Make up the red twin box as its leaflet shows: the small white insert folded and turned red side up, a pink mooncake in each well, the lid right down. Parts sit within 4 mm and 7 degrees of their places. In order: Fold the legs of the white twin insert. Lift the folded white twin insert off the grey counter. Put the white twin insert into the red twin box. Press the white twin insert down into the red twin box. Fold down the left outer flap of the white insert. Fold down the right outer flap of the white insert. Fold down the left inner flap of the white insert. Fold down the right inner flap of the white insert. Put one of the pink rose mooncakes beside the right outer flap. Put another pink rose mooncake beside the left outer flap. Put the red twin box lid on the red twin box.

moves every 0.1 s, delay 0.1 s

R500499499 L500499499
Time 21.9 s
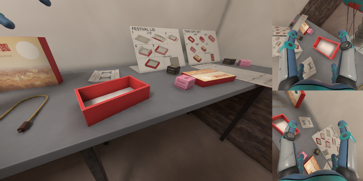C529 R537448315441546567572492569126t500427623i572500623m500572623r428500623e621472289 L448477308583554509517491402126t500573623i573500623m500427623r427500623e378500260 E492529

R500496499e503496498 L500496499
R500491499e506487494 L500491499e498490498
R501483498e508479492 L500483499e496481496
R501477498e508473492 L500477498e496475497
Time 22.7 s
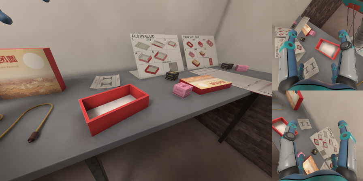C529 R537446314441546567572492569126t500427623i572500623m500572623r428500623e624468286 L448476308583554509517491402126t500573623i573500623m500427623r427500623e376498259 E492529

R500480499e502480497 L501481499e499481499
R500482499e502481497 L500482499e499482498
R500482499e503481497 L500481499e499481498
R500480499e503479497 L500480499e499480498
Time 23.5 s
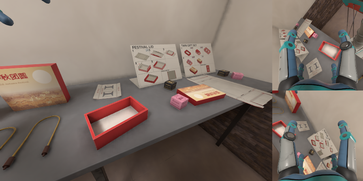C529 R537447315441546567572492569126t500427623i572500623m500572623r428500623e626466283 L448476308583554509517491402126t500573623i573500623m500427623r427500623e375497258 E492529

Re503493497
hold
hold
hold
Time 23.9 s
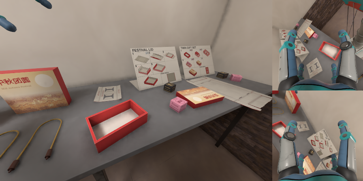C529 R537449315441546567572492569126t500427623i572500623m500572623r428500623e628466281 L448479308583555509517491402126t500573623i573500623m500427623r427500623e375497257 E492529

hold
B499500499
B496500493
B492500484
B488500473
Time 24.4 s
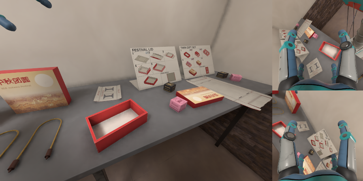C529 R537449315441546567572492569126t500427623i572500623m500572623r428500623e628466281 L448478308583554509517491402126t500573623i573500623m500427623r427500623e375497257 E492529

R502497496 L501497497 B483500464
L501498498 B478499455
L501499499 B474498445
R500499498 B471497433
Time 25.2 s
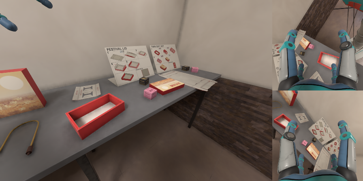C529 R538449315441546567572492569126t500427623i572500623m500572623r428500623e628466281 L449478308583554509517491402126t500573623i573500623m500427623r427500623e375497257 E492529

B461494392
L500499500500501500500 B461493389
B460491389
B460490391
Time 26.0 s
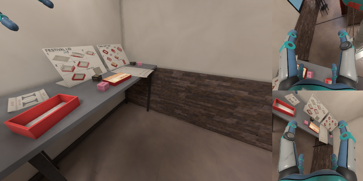C529 R538449314442546567573492568126t500427623i572500623m500572623r428500623e628466281 L449478308583555509516491402126t500573623i573500623m500427623r427500623e375497258 E492529

B470482412
B473480420
L499499500 B477479427
B481478436
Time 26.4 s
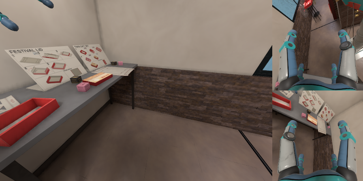C529 R538449314442546567573492568126t500427623i572500623m500572623r428500623e628466281 L449478308583555509516491402126t500573623i573500623m500427623r427500623e375497258 E492529

R499499501 L499499500500499500500 B486476445
B490476455
R500499501500499500500
B501473488
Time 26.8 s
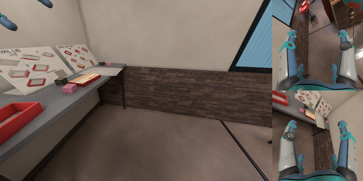C529 R538449315442546567573492568126t500427623i572500623m500572623r428500623e628466281 L449478308583555509517491402126t500573623i573500623m500427623r427500623e375497258 E492529

R499499501 L499499500 B508473504
B514473526
L497500501 B520473536
R498499500 B526474544
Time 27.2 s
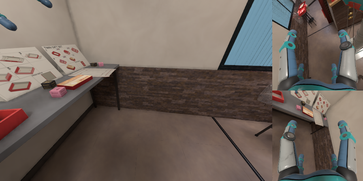C529 R538449315441546567572492569126t500427623i572500623m500572623r428500623e627466283 L448478308583555509517491402126t500573623i573500623m500427623r427500623e374497259 E492529

B532476550
B539478554
B544480556
B549482560
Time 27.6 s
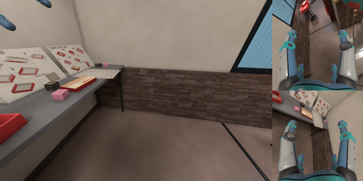C529 R537449315441546567572492569126t500427623i572500623m500572623r428500623e627466282 L448478308583555510517491402126t500573623i573500623m500427623r427500623e374497258 E492529

R499499500 L500499500 B554484563
B558487565
B562490567
B566493569
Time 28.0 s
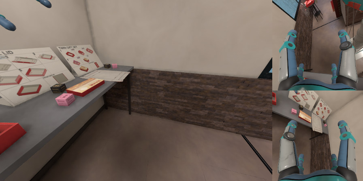C529 R537449315441546567572492569126t500427623i572500623m500572623r428500623e627466282 L448478308583555510517491402126t500573623i573500623m500427623r427500623e374497257 E492529

L499499500 B568496570
B570499571
B571502570
B572504565
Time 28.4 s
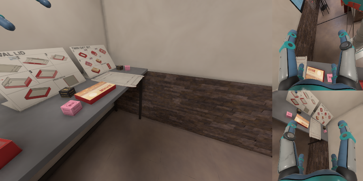C529 R537449315441546567572492569126t500427623i572500623m500572623r428500623e627466282 L448478308583555509517491402126t500573623i573500623m500427623r427500623e374497257 E492529

B573506558
B573508551
B571510545
B569511536
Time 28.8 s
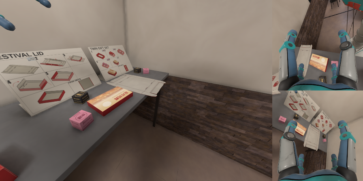C529 R537449315441546567572492569126t500427623i572500623m500572623r428500623e627466282 L448478308583555509517491402126t500573623i573500623m500427623r427500623e374497257 E492529

B566511523
L501499500 B562512513
R502498498 B558512510
L501498498 B554512508
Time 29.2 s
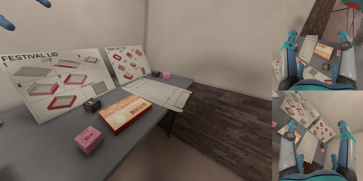C529 R537449315441546566572492569126t500427623i572500623m500572623r428500623e627466281 L448478308583555509517490402126t500573623i573500623m500427623r427500623e375497257 E492529

B549513505
B544513503
B538513499
B531514495
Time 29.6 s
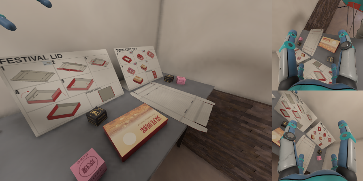C529 R537449315441546566572492569126t500427623i572500623m500572623r428500623e628466281 L448478308583555509517490402126t500573623i573500623m500427623r427500623e375497257 E492529

B524514492
R500498496 B518514488
B511515484
hold
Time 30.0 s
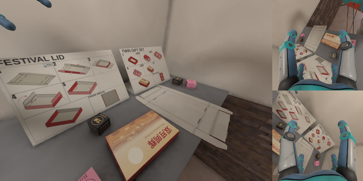C529 R537449315441546566572492569126t500427623i572500623m500572623r428500623e628465281 L448478308583555509517491402126t500573623i573500623m500427623r427500623e375497257 E492529

B500515488
B499514506
B499513517
B498513527
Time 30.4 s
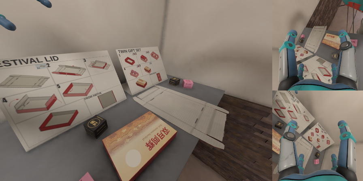C529 R537449315441546567572492569126t500427623i572500623m500572623r428500623e627466282 L448478308583555509517491402126t500573623i573500623m500427623r427500623e375497258 E492529

R499499500 L499499499 B498514535
B499515541
B499517544
B498518546
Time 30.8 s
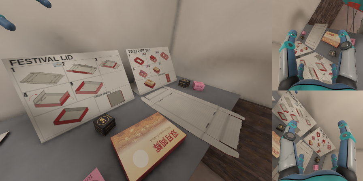C529 R537449315441546567572492569126t500427623i572500623m500572623r428500623e627466282 L448478308583555509517491402126t500573623i573500623m500427623r427500623e374497258 E492529

L500499500 B498519553
B498521557
R499499499 B498523559
B498525565
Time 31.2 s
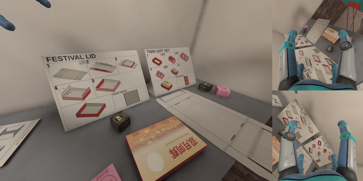C529 R537449315441546567572492569126t500427623i572500623m500572623r428500623e627466282 L448478308583555510517491402126t500573623i573500623m500427623r427500623e374497257 E492529

R499499500 B498527569
L499499499 B498529568
B498532568
B497534573
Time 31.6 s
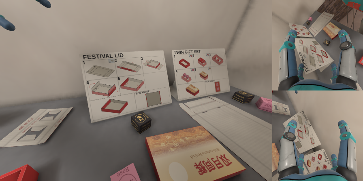C529 R536449315441546566572492569126t500427623i572500623m500572623r428500623e627466282 L448478308583555509517491402126t500573623i573500623m500427623r427500623e375497257 E492529

B497537573
B497540573
B498543575
B499546574
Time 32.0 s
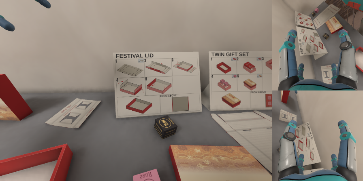C529 R536449315441546566572492569126t500427623i572500623m500572623r428500623e627466282 L447478308583555509517491402126t500573623i573500623m500427623r427500623e374497257 E492529

B501548576
L500499499 B503551575
R499499500 B504553575
B507556569
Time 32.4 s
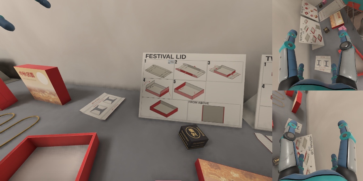C529 R537449315441546567572492569126t500427623i572500623m500572623r428500623e627466282 L448478308583555509517491402126t500573623i573500623m500427623r427500623e374497257 E492529

B508558559
B507560553
B507562549
L500498499 B507564542
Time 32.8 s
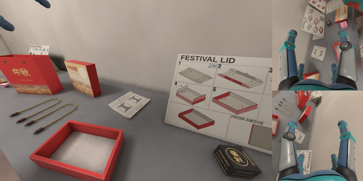C529 R536449315441546566572492569126t500427623i572500623m500572623r428500623e627465282 L447478308583555509517491402126t500573623i573500623m500427623r427500623e374497257 E492529

R500499500 B506566538
B505567534
B504569527
B503571521
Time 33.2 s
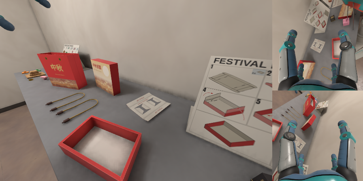C529 R536449315441546566572492569126t500427623i572500623m500572623r428500623e627465282 L447478308583555509517491402126t500573623i573500623m500427623r427500623e374497257 E492529

B503573515
B503574509
L501499500 B502575503
B501576496
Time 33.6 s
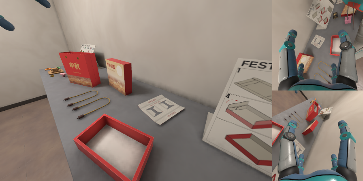C529 R536449315441546567572492569126t500427623i572500623m500572623r428500623e627465282 L447478308583555509517491402126t500573623i573500623m500427623r427500623e374497257 E492529

R502498497 B500576492
R502499498 B499500497
R501499499 B500499511
hold
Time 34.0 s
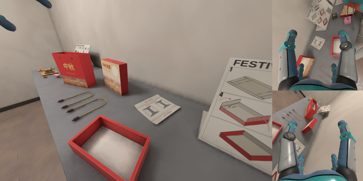C529 R537449315441546567572492569126t500427623i572500623m500572623r428500623e627466282 L448478308583555509517491402126t500573623i573500623m500427623r427500623e374497257 E492529

hold
hold
hold
hold
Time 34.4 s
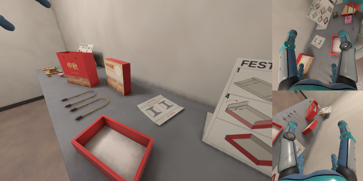C529 R537449315441546567572492569126t500427623i572500623m500572623r428500623e627465282 L448478308583555509517491402126t500573623i573500623m500427623r427500623e374497257 E492529

hold
hold
hold
hold
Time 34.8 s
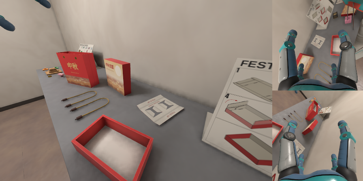C529 R536449315441546566572492569126t500427623i572500623m500572623r428500623e627465282 L448478308583555509517491402126t500573623i573500623m500427623r427500623e375497257 E492529

hold
L500499500
hold
hold
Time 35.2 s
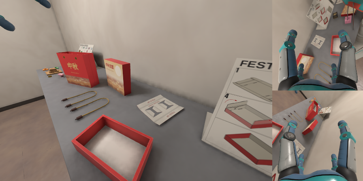C529 R536449315441546566572492569126t500427623i572500623m500572623r428500623e627465282 L448478308583555509517491402126t500573623i573500623m500427623r427500623e375497257 E492529

hold
hold
Ri502500499r498500499
Ri508500496r492500496
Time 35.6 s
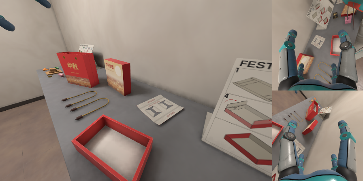C529 R536449315441546567572492569126t500427623i572500623m500572623r428500623e627466282 L448478308583555509517491402126t500573623i573500623m500427623r427500623e375497257 E492529

Ri516500491r484500491
Ri516500491r484500491
Ri514500491r486500491
Ri510500493r490500493
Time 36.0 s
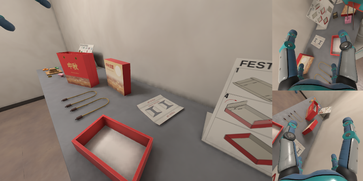C529 R536449315441546567572492569126t500427623i585500617m500572623r415500617e627465282 L448478308583555509517491402126t500573623i573500623m500427623r427500623e375497257 E492529

Ri508500494r492500494
hold
hold
Li501500500r499500499
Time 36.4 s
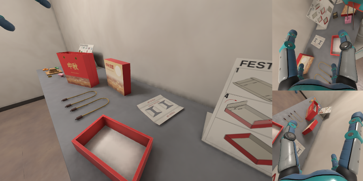C529 R536449315441546567572492569126t500427623i596500609m500572623r404500609e627465282 L448478308583555509517491402126t500573623i573500623m500427623r427500623e374497257 E492529

Li507500497r492500497
Li516500491r486500493
Lr487500493
Li511500493r483500488
Li511500492
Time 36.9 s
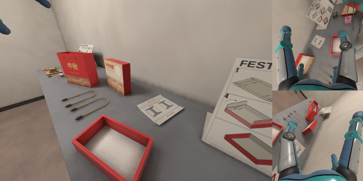C529 R536449315441546567572492569126t500427623i597500608m500572623r403500608e627465282 L448478308583555509517491402126t500573623i586500616m500427623r415500617e374497257 E492529

Lr491500493
Li507500495
hold
R499503499499502500500
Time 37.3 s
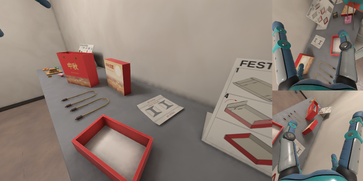C529 R536449315441546567572492569126t500427623i597500608m500572623r403500608e627465282 L448478308583555509517491402126t500573623i596500609m500427623r404500609e374497257 E492529

R498510500497504500500
R495522500493508501500
R492535501489514502500 Li502500498
R490544502487518502500
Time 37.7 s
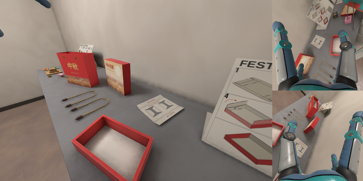C529 R535457315447550568578498562126t500427623i597500608m500572623r403500608e626466283 L448478308583555509517491402126t500573623i595500610m500427623r404500609e374497257 E492529

R489548502486519502500
R490549502485519502500
R490549502485520502500
R489549502485520502500
